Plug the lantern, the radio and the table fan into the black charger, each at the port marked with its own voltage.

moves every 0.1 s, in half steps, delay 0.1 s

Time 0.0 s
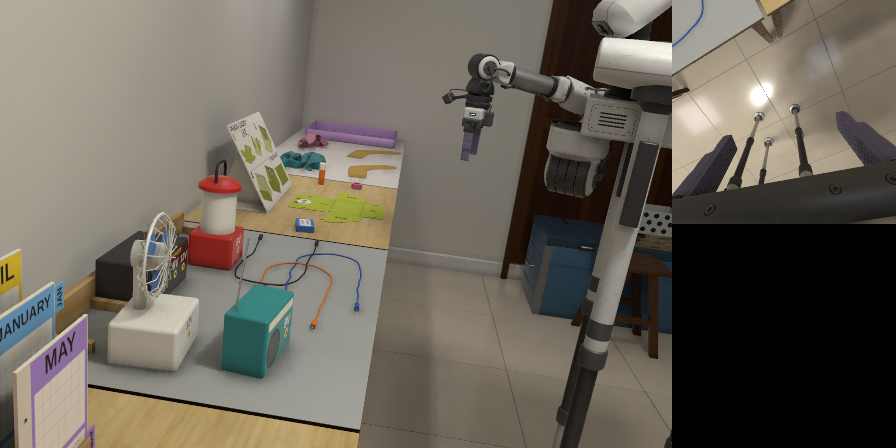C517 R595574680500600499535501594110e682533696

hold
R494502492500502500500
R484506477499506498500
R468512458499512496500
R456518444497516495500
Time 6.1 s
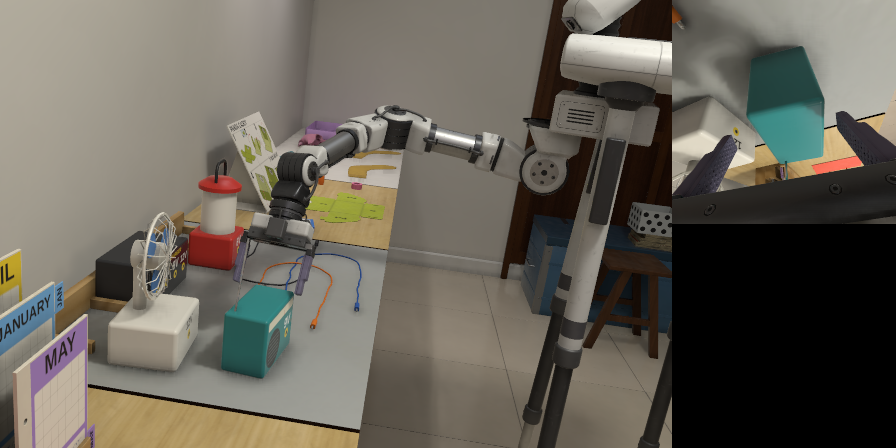C517 R482620531488587451597500476110e537553634

R532502503 B515508500
R532502503 B515507500
R532500503 B515507499
R532498503 B515507499
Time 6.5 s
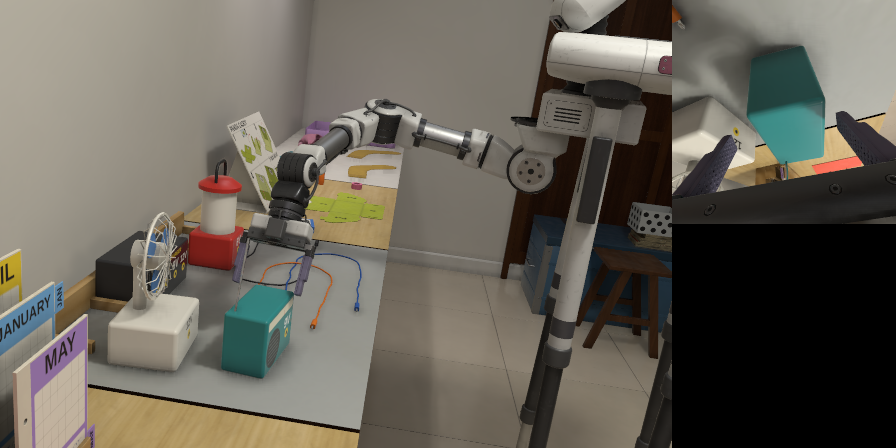C517 R481620531488587452597500476110e531551637

R531500502 B514507500
R529500502 B514507500
R529500502 B513506500
R527500501 B512506500
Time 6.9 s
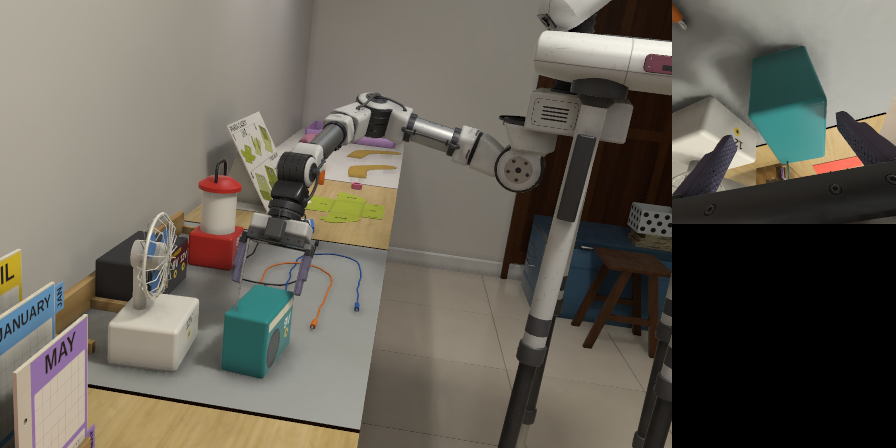C517 R481620531488587452597500476110e525548639

R524500503 B511506500
R522500502 B510505500
R518500501 B509504500
R516500502 B508504500
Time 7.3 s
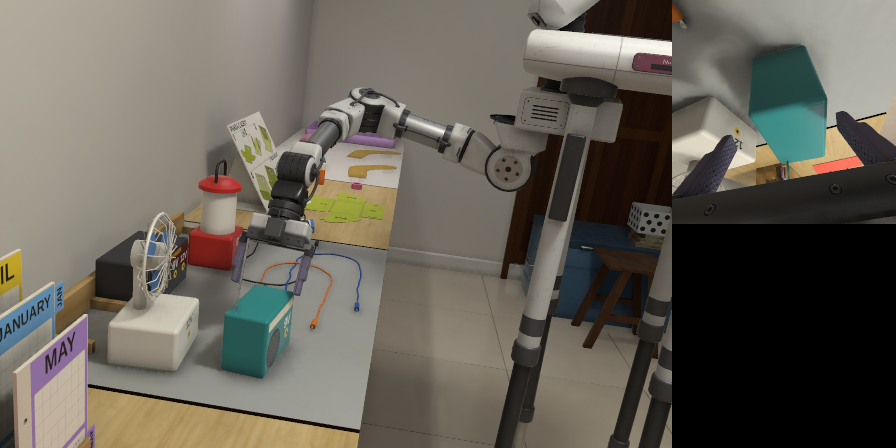C517 R481620531488587452597500476110e521546640

R514500502 B507503500
R512502501 B505503500
R510500501 B504502500
hold
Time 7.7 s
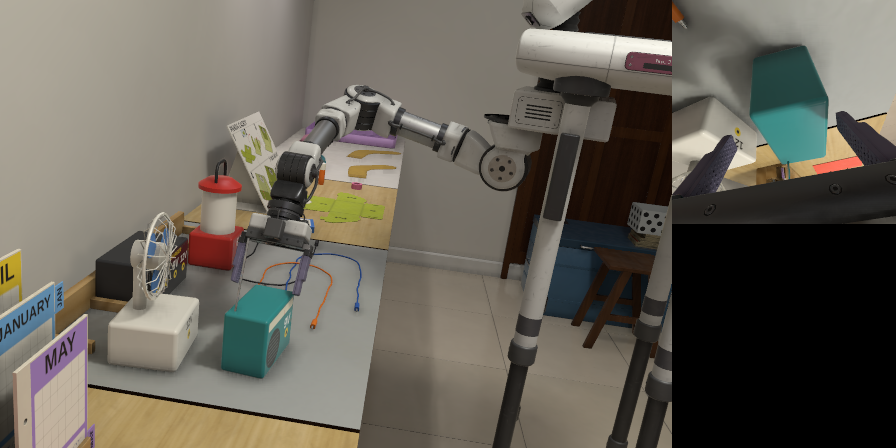C517 R481620531488587452597500476110e518544641

R502500499
hold
hold
hold
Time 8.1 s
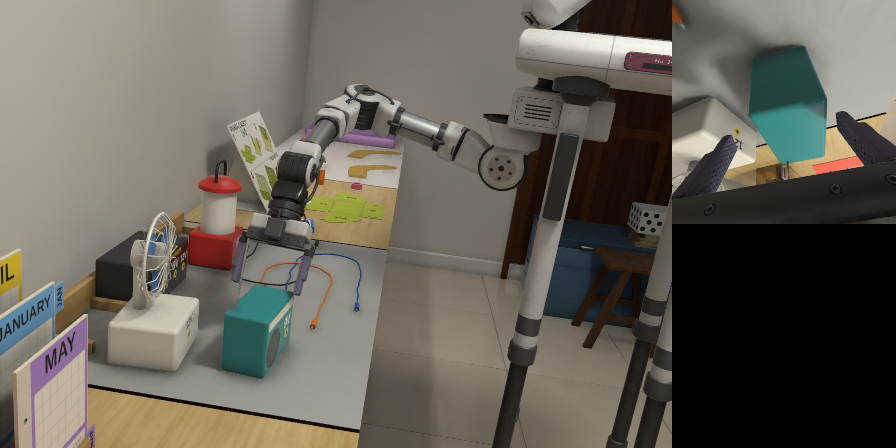C517 R481620531488587452597500476110e518544641

R512508503
R522518502500498500500
R515534490
R500546477
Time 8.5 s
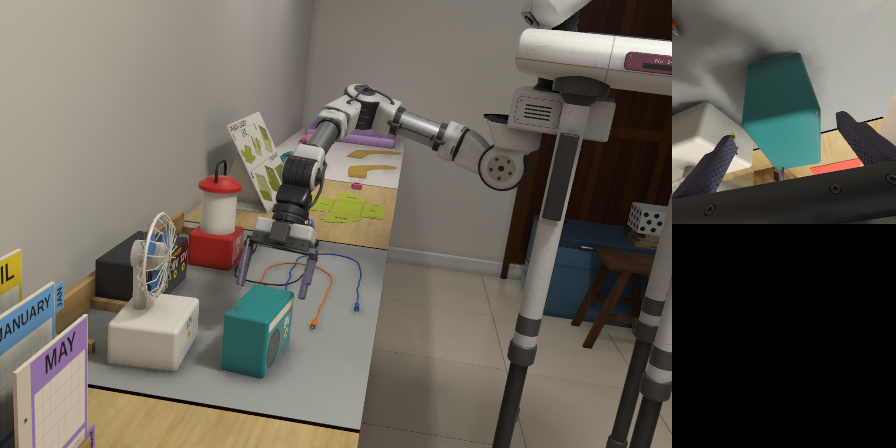C517 R484623531488587452597500476110e518544641

R495540480
R497522489
R499508496
hold
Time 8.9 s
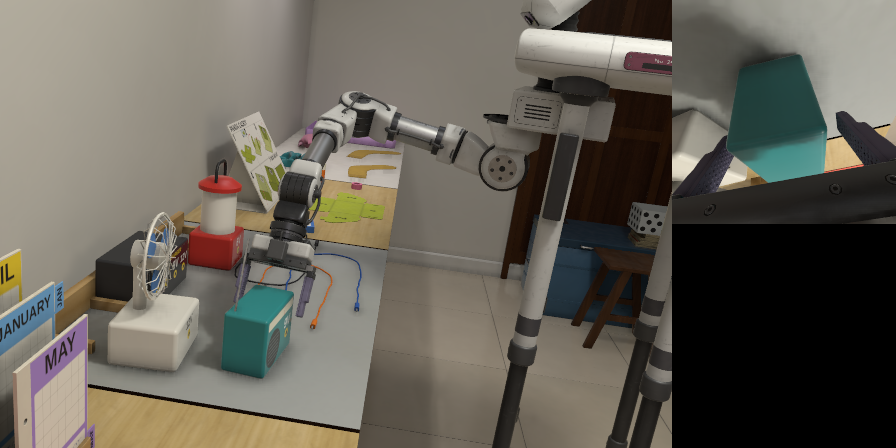C517 R483630528488587452597500477110e516548637

hold
R500500500500500500460
R500498500500500500460
R500498500500500500460
hold
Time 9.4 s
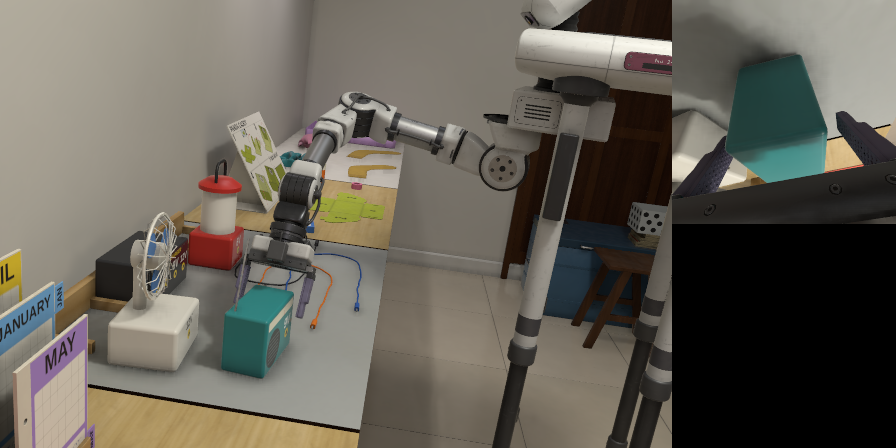C517 R483630528488587452597500477098e516548637

R500500500500500500460
R500502500500500500460
R502502499500500500490
R502502499500500500490
R502502499500500500490
hold
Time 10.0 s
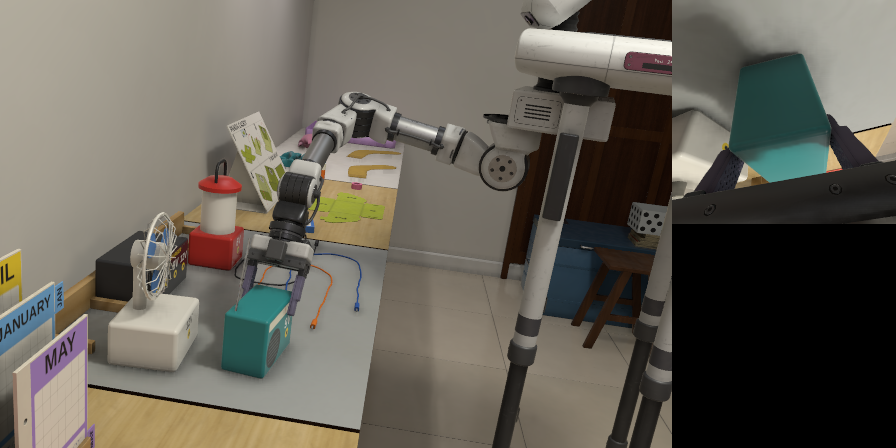C517 R483629528488587451597500476080e516548637

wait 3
R502494499
R505484495
R517474484
R532468467498498501500
R551474450
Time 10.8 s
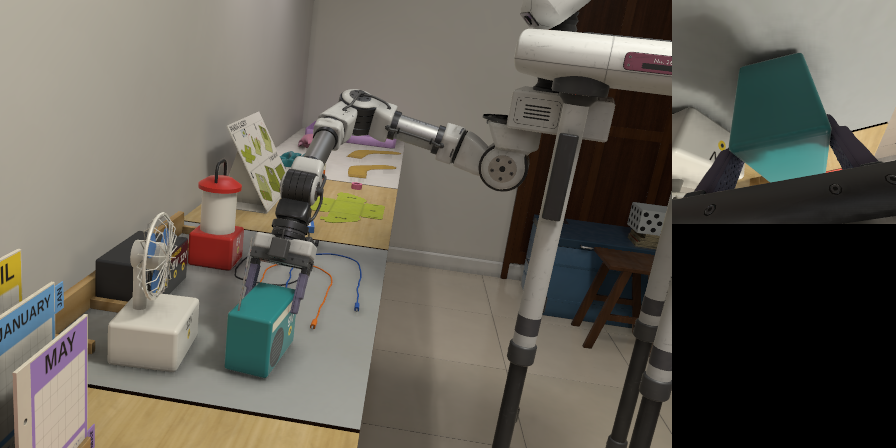C517 R485627526489587453597500476080e516547636

R565480437
R571490433496500501500
R565496439
R545514459
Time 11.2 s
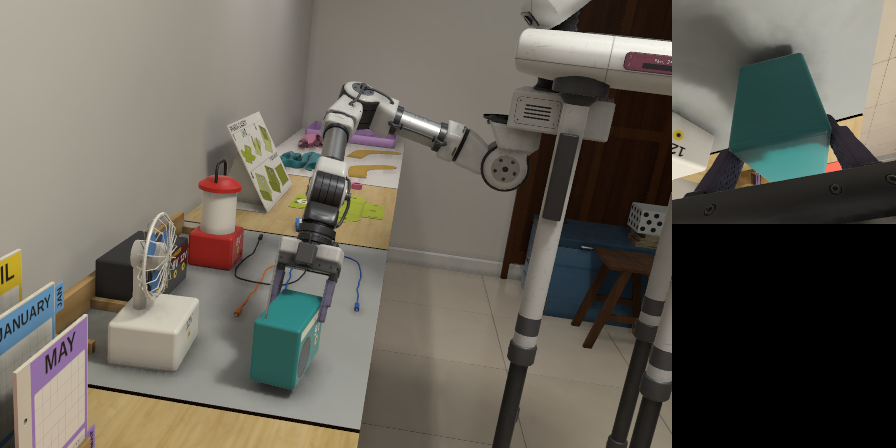C517 R499625513488587452597500476080e516542626

R522524479
R508522494
R502510501
hold
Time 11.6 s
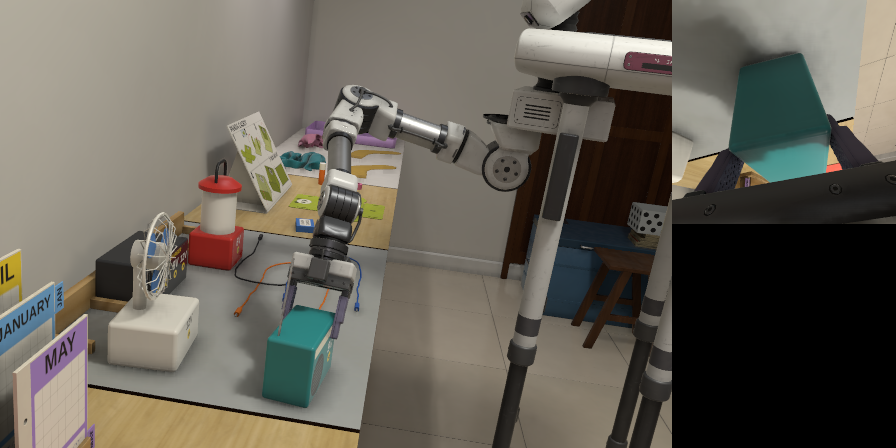C517 R503629509488586451597500476080e515543620

hold
R500496500
hold
hold
hold
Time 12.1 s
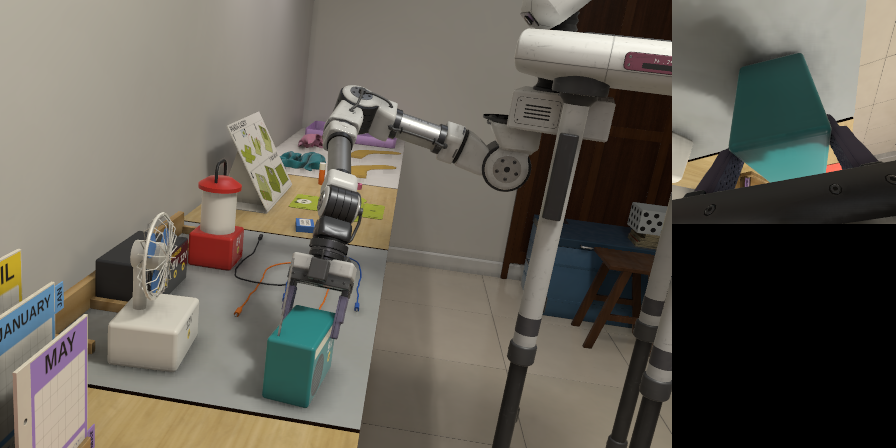C517 R503629509488587451597500476080e515544621

R499496502
hold
hold
R502494501
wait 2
R499496502
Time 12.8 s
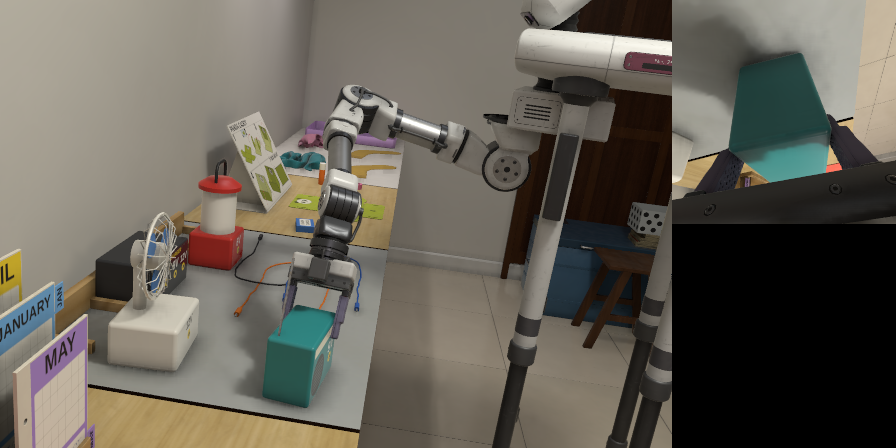C517 R503629509488587452597500476080e515543620

hold
R499496502498500499500
hold
hold
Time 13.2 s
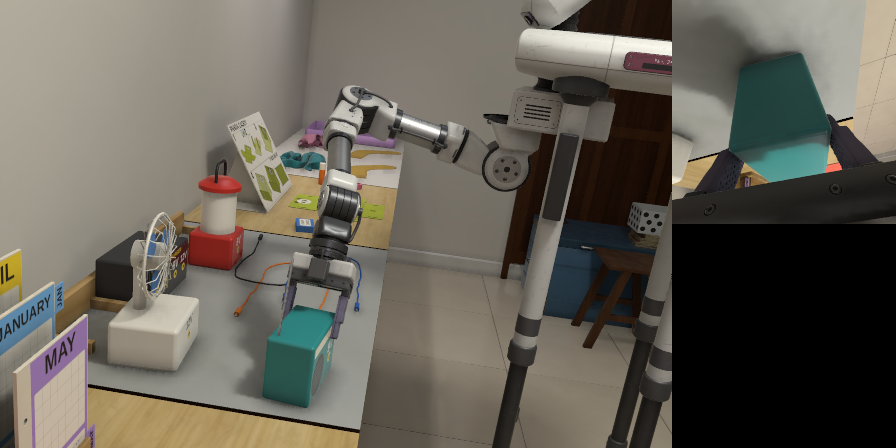C517 R503629509489586451597499476080e515544621

R500500500499500502530
R501506498
R501508498501500502500
hold
R500508500
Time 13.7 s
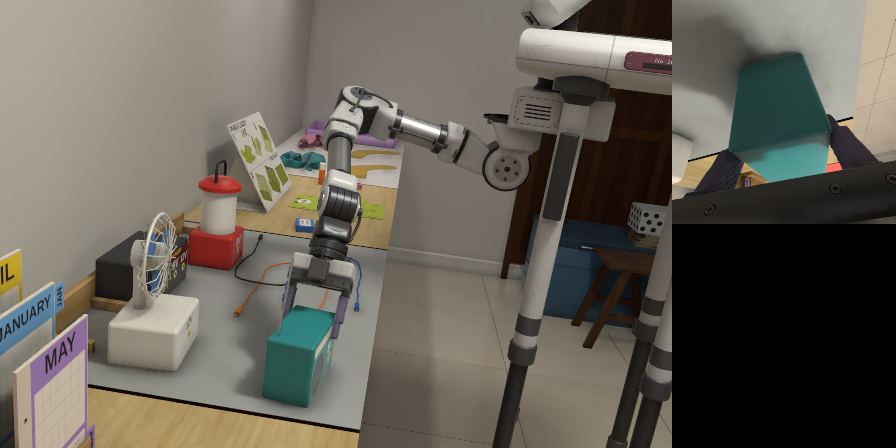C517 R503629509489586451597499476080e515544621

hold
R501500502500500500500
hold
R500500500
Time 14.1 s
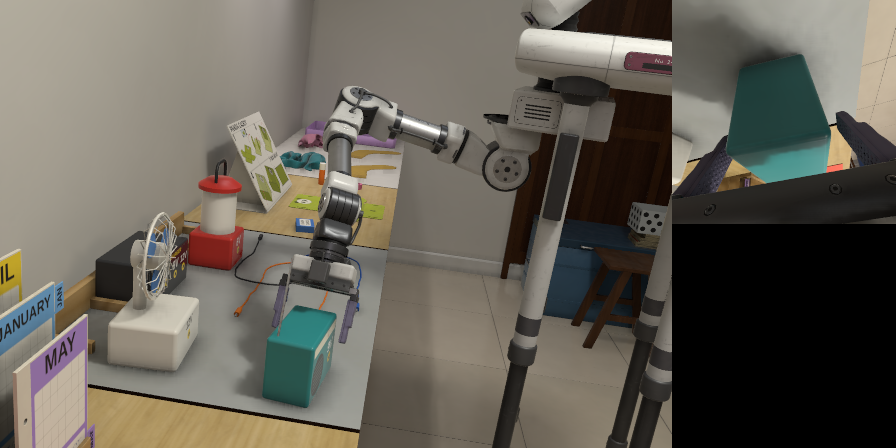C517 R503630509488587451597500476110e515544620

hold
hold
R500482506
R502466515
R501452534502500499500
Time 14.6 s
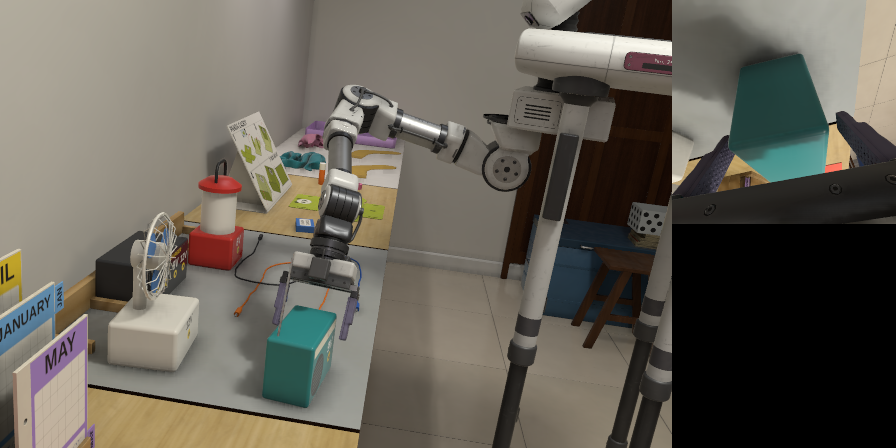C517 R503628509488586451597500476110e515543621

R499450554507500498500
R496458580511498497500e515482571
R493472600514496496460e515502587
R488484609516496496460e519502586
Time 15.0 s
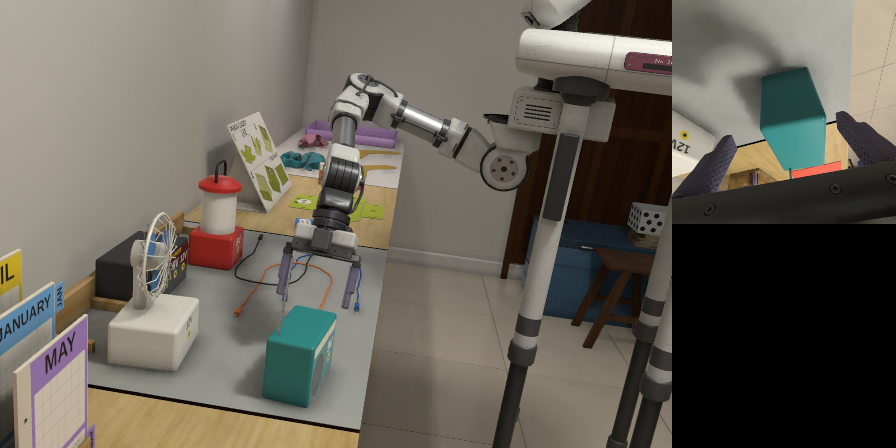C517 R503619523490589456597500477110e518537631

R486490610516496496460e526492578
R485498612518496495500
R484506614518496495460
R483514612518498495460
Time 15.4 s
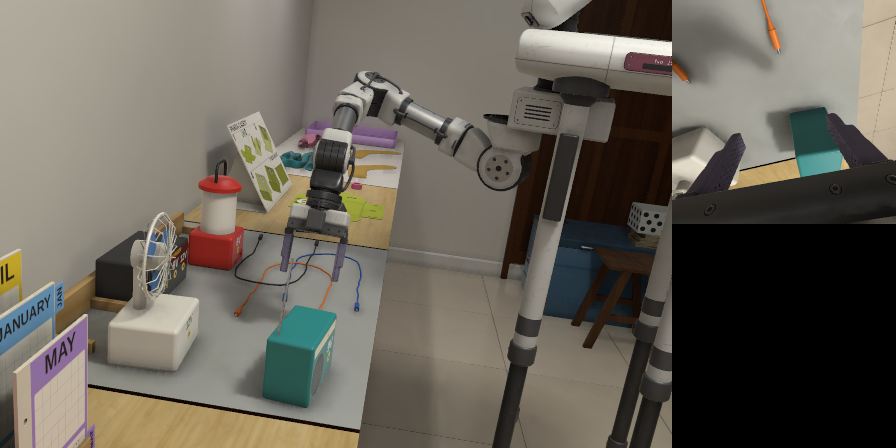C517 R500617546494594466598500480083e523537649

R481518611518498497460
R481518611518496497460e526522561
R481516611518496497460e526528561
R479516611518496497471
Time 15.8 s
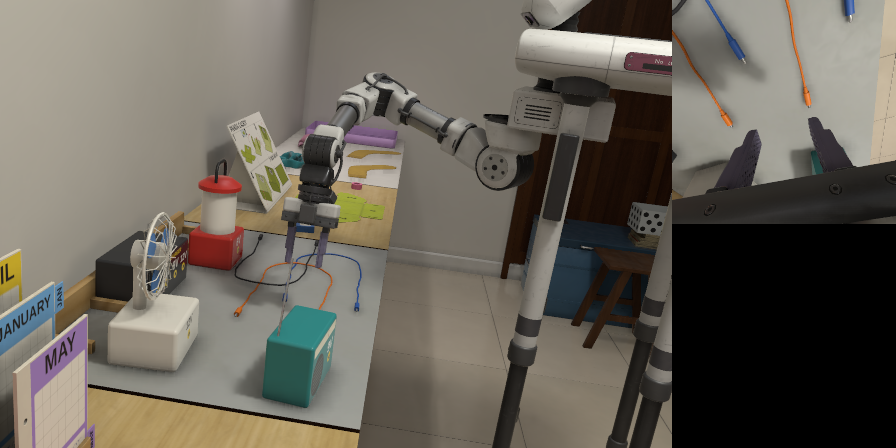C517 R496620570497597478598499483046e529537662

R481514611519496497500
R481514611519498497500
R481514611518498497500
R479514612518498497500
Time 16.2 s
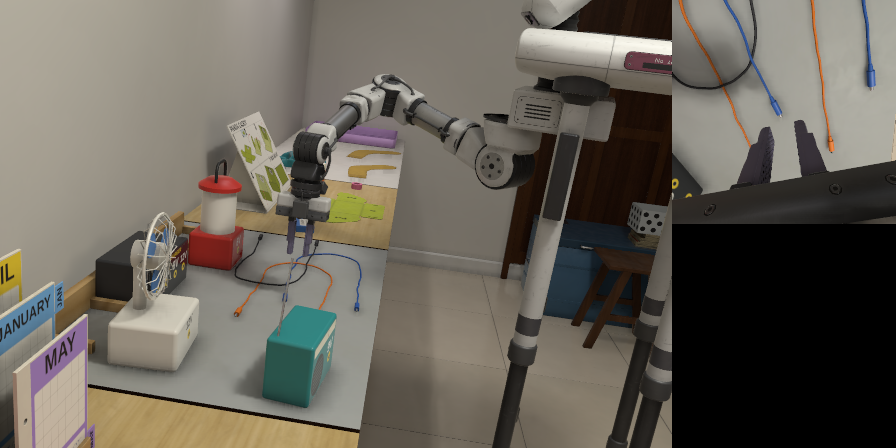C517 R492623593499600491599500485024e535538672

R479514611517496499500
R481514611519496499500
R481514611519496497500
R479514611518498497500
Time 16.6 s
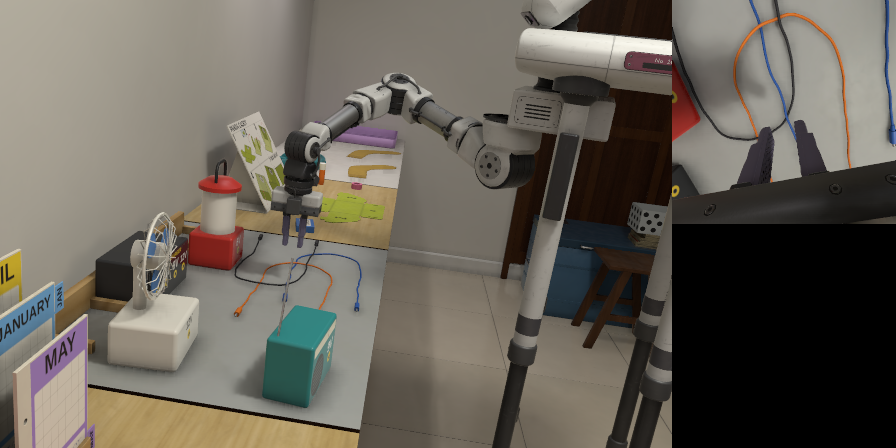C517 R487627619501600505599500488024e543537680

R477514610517498499500
R475514609517496499500
R473512609519496499500
R470514608519496499500
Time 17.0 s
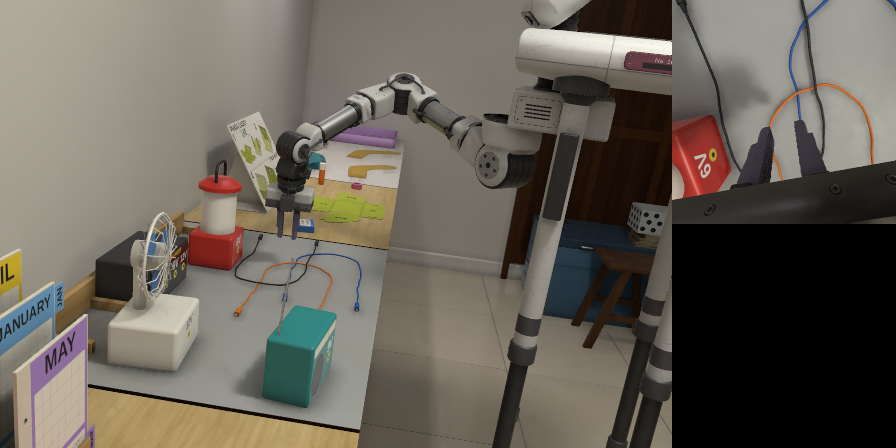C517 R483629640502599515600500490024e546537683

R464516604517496499500
R461516603517496499500
R459516603517498499500
R457516602516498500500
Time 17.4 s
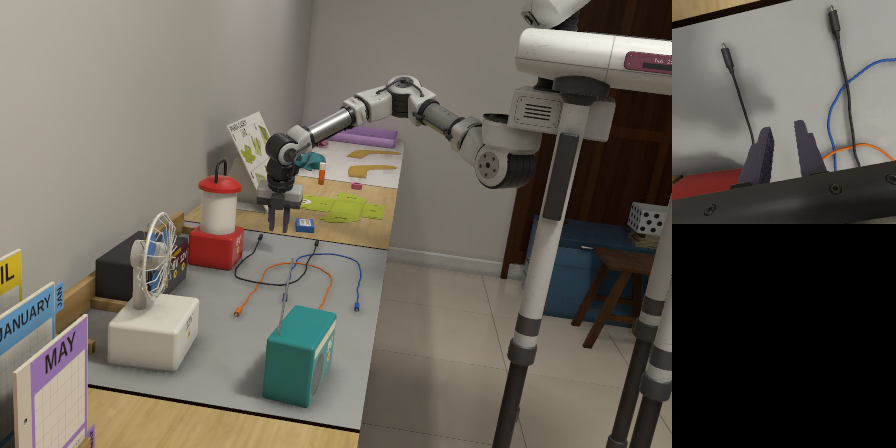C517 R475633662502596528600499493024e547539684

R458518598516496500500
R460516591516496500500
R464514577515496500500
R472510556510498501500
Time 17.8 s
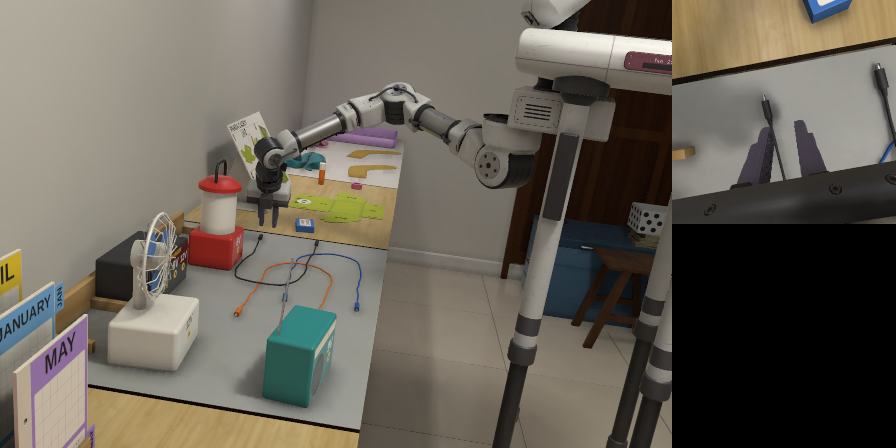C517 R466637682502592538600500495024e544544683

R478506540506498500500
R488502520504498501500
R496502505
hold
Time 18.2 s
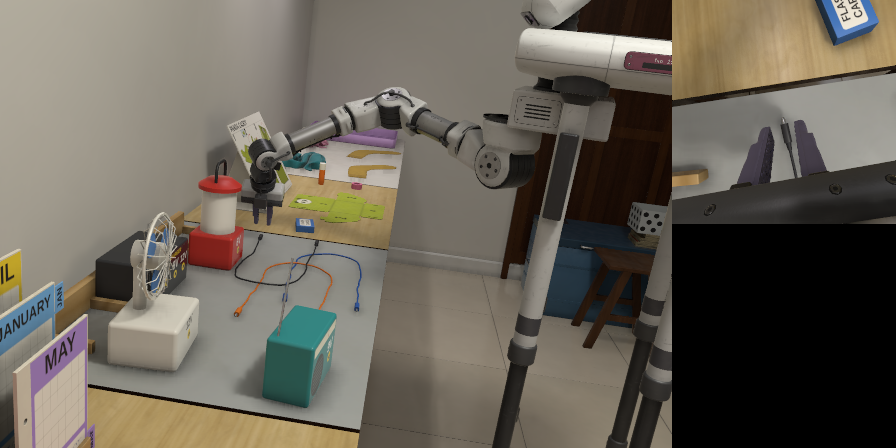C517 R462638689502591542600500496024e542547682

hold
R500502500
R501508498
R499512498
R499512498
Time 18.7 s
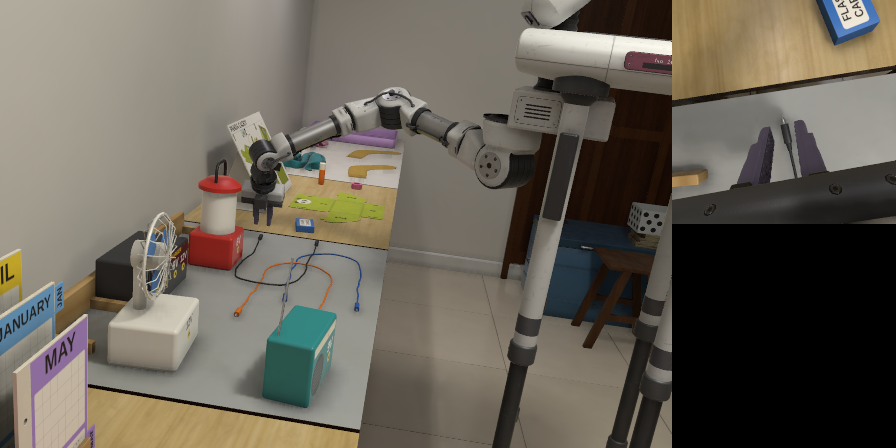C517 R463639689501591542600500496024e542547682

R499510498
R499510498
R499512498
R499512498500498500500
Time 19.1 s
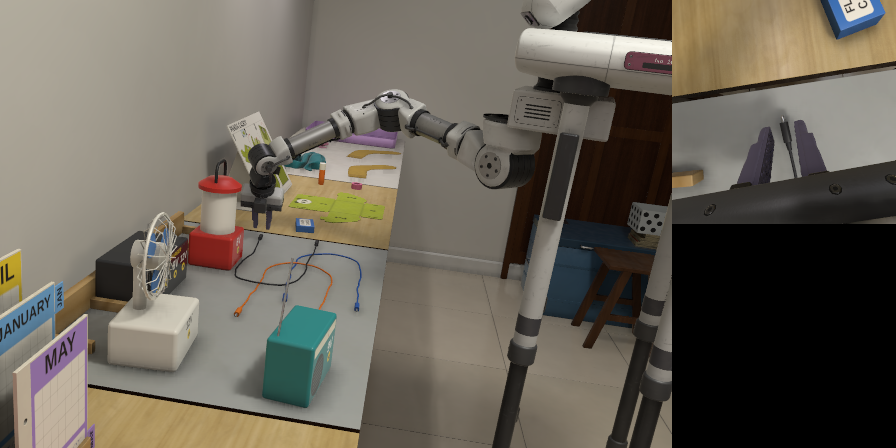C517 R462641689501591542600500497024e541549682

R499512498
R501512498
R501512498
R499512498
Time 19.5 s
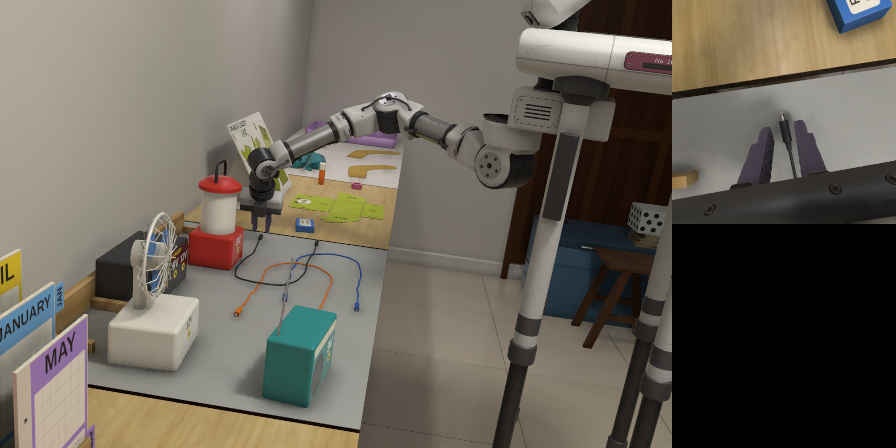C517 R462644688501591542600500497024e540550681

R499510498
R498510499
R499510502
R501512504
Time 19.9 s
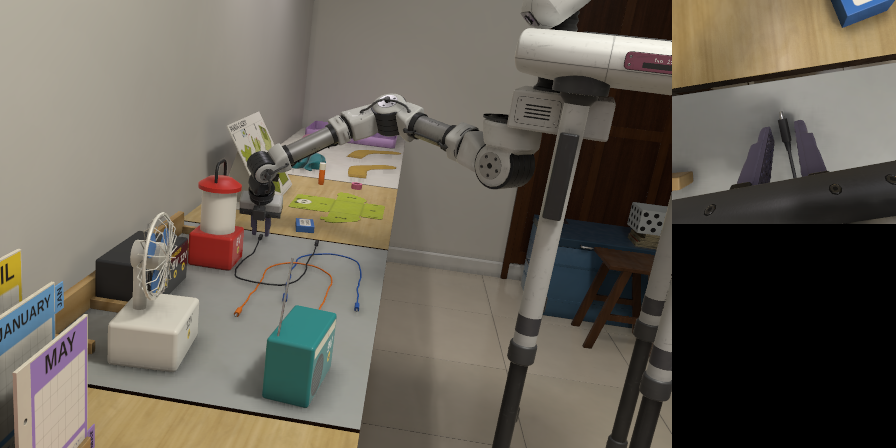C517 R462646688501591542600500497024e540551681

R501512504
R499510502
R500510500
R501510498
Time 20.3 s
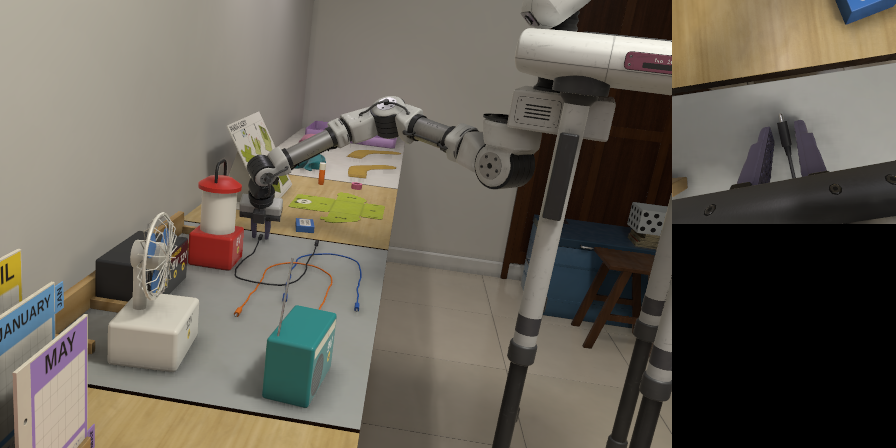C517 R462649689501591542600500497024e539553681

R500500500
hold
hold
hold
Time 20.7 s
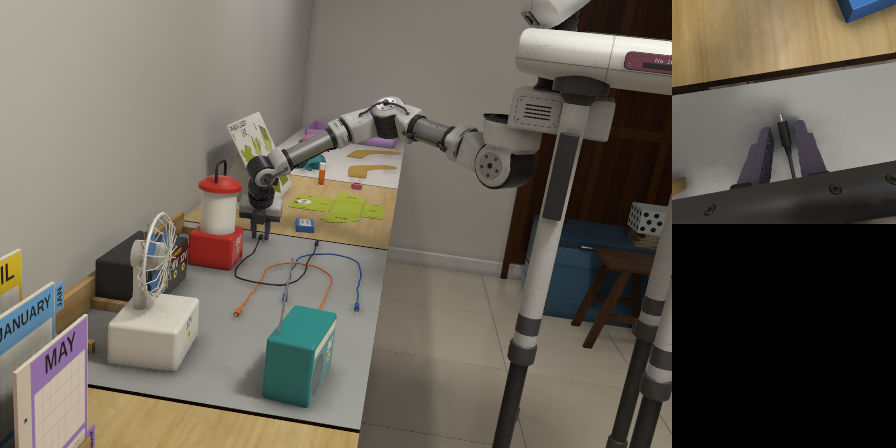C517 R462649689501591542600500497024e539553681

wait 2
R501500496500498500500
R502500494
hold
R500502500
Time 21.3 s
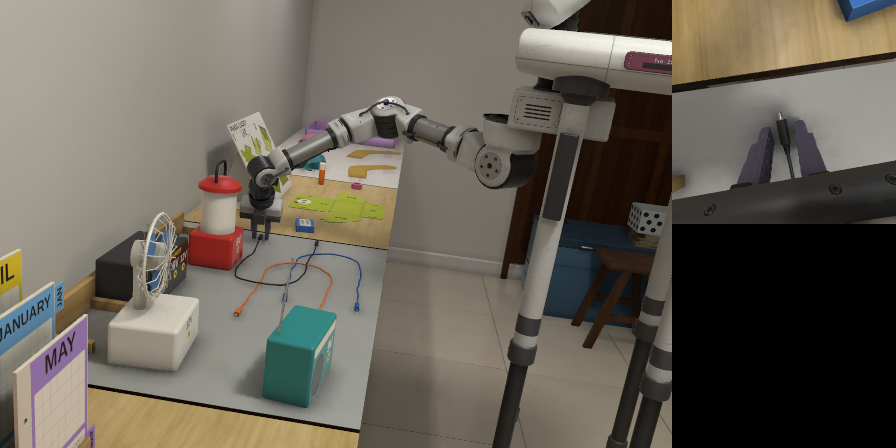C517 R462649688501591542600500498024e540553681

R500502500500500500476
hold
hold
hold
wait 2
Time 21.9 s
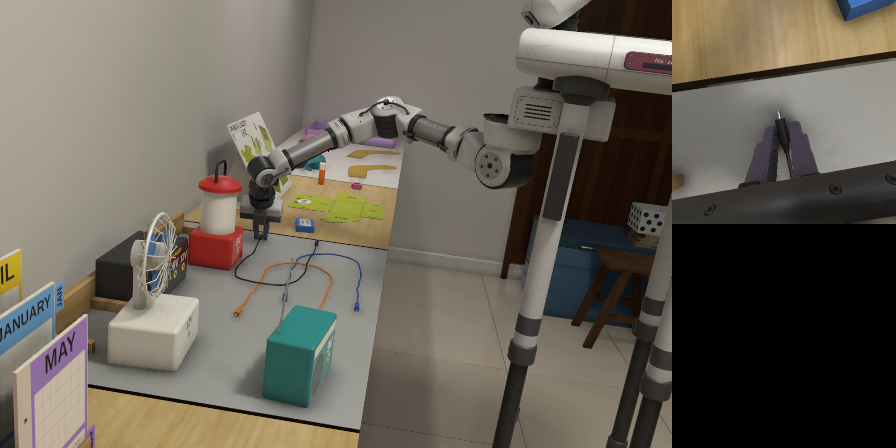C517 R462649688501591542600500498010e540553681

hold
hold
R498488499
R499472498500498500500
R502454486500494500500
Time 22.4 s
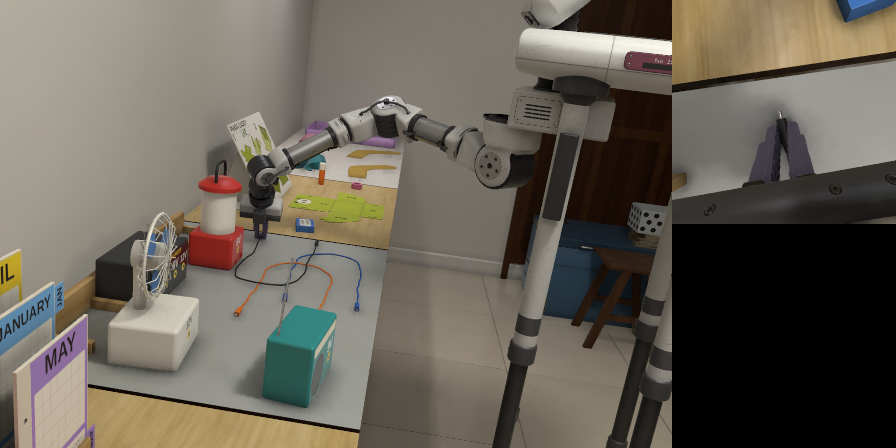C517 R462647688500591542600500498010e540552681

R507446469500488500500
R512452441500478500500
R516466415500468500500
R518482399500464500500
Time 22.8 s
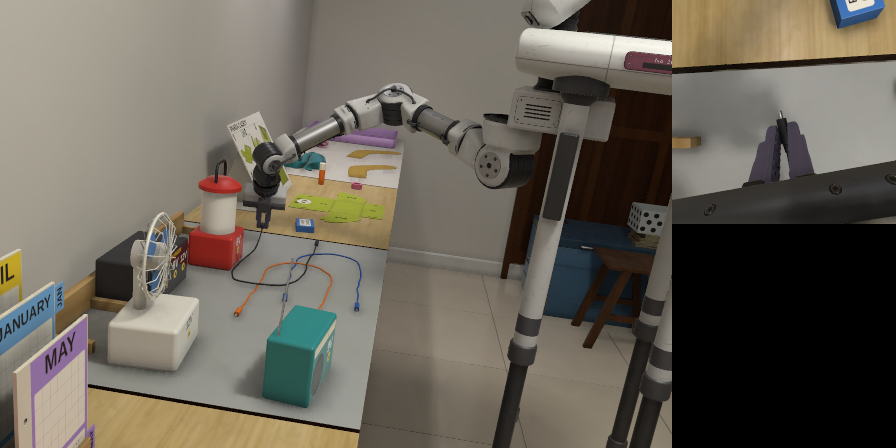C517 R464637679495591542599501511010e542544682

R519492395500462500500e502488499
R515500396500462500500e498510501
R510506397500462500500e488512492
R505506395500462500500
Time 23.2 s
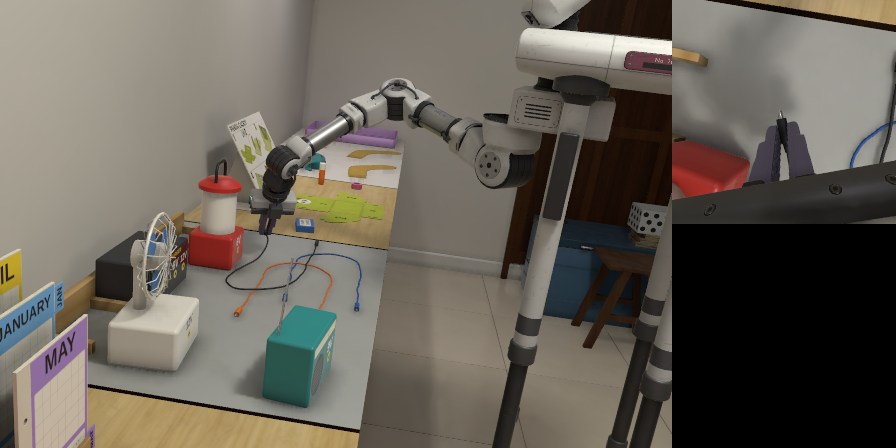C517 R467635657483590539593501538010e543541681

R497502391500462500500
R493500392501462498500
R491500392499462498500
R485500392499462498500
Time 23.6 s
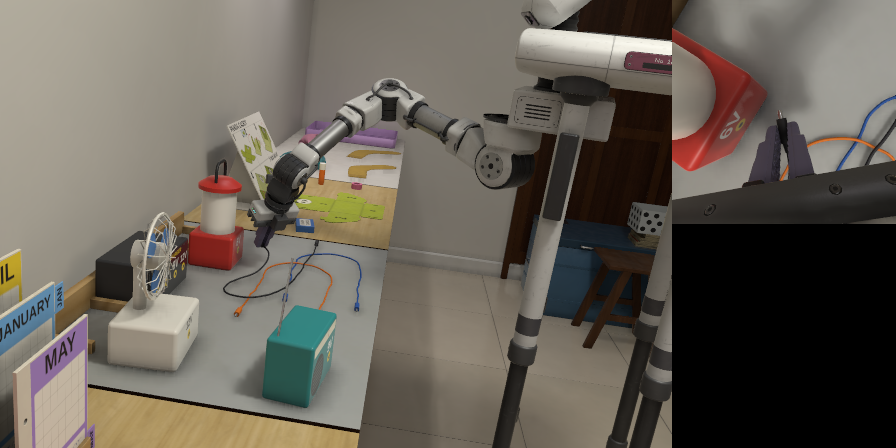C517 R467636634473590533578500562010e537541675

R478500392498462499500
R469500396500462500500
R459500401500462500500
R450500405500462500500
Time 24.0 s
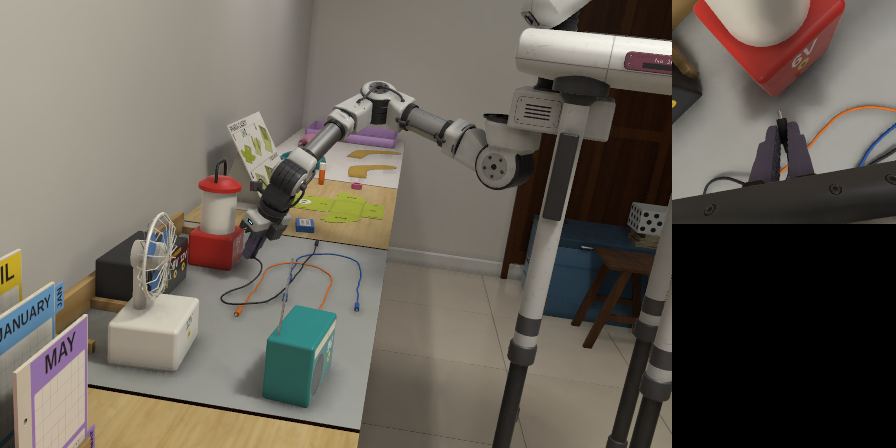C517 R462636612466591524558500581010e529543666

R443500407500462500500
R438500410500460500500
R438502412500462500500
R442502419499466502500
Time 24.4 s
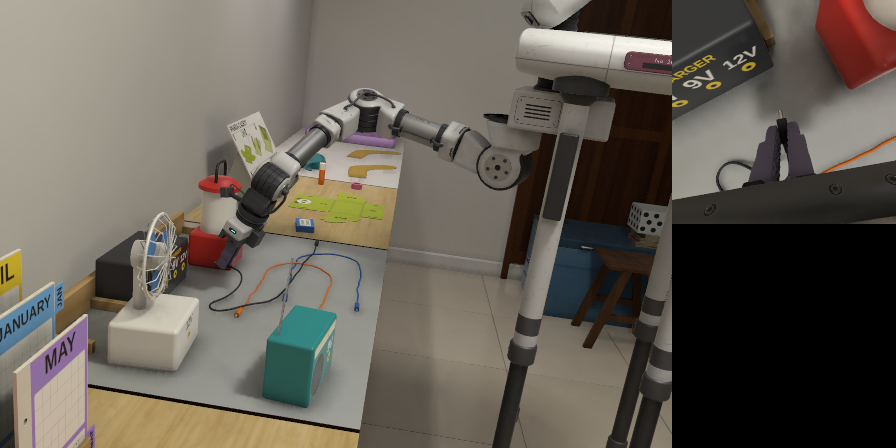C517 R448636590461591512530500596010e520549651

R449504430499470502500
R461502447499476502500
R472502465499484502500
R486500484
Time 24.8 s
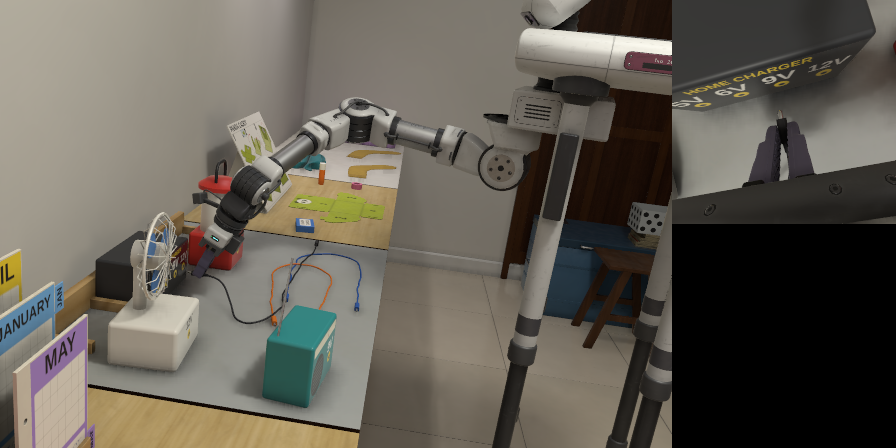C517 R440637579458591505513500599010e517552643

R495500495500498500500
hold
hold
R497504489
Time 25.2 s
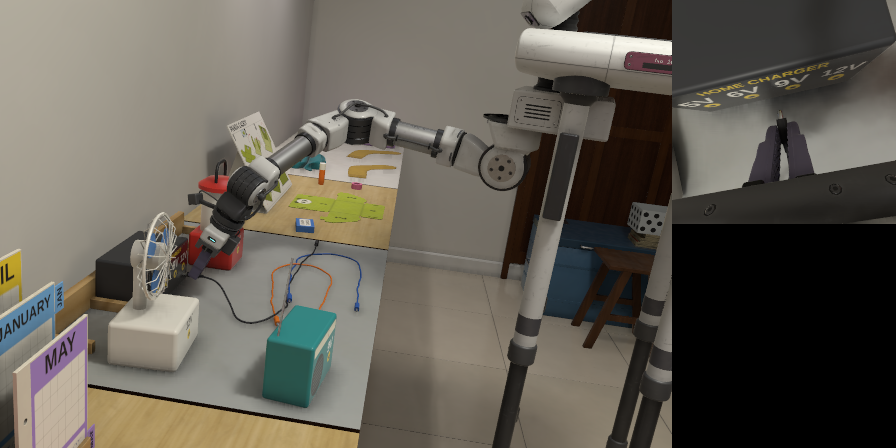C517 R439637577458591505511500599010e516553641

R492508477
R486514467
R483514466
R482510476
